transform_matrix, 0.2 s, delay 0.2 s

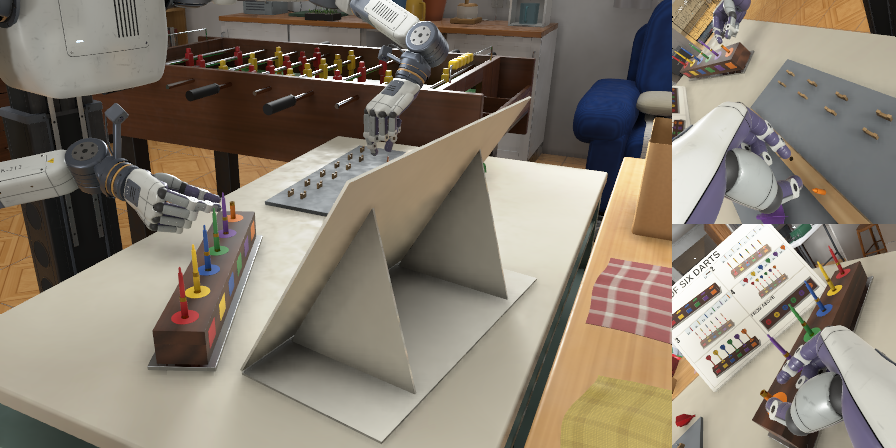R 400 -26 80, 62 73 -28, 76 -65 0, 8, tips 15 30 124, 15 64 126, 6 44 74, -10 40 66, -22 39 59. L 422 401 77, -1 0 -100, 18 98 0, 11, tips 15 -29 124, 15 -65 125, 6 -44 74, -10 -40 66, -21 -39 60. Base. Camera 1149 -628 448, -58 71 -40, 77 63 0
right matrix: 0.176 0.762 0.623 0.400 0.213 -0.647 0.732 -0.026 0.961 0.004 -0.277 0.080; gripper: 0.008; thumb: 0.015 0.030 0.124; index: 0.015 0.064 0.126; middle: 0.006 0.044 0.074; ring: -0.010 0.040 0.066; little: -0.022 0.039 0.059
left matrix: -0.983 0.181 -0.005 0.422 0.181 0.983 -0.002 0.401 0.005 -0.003 -1.000 0.077; gripper: 0.011; thumb: 0.015 -0.029 0.124; index: 0.015 -0.065 0.125; middle: 0.006 -0.044 0.074; ring: -0.010 -0.040 0.066; little: -0.021 -0.039 0.060
base: 0.000 0.000 0.000

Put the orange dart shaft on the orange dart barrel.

right matrix: 0.177 0.762 0.623 0.400 0.213 -0.648 0.731 -0.026 0.961 0.004 -0.277 0.080; index: 0.016 0.063 0.126; middle: 0.006 0.043 0.074; little: -0.021 0.039 0.059
left matrix: -0.999 0.050 0.002 0.421 0.050 0.999 0.000 0.429 -0.002 0.000 -1.000 0.073; thumb: 0.015 -0.028 0.124; index: 0.015 -0.064 0.125; little: -0.021 -0.039 0.059
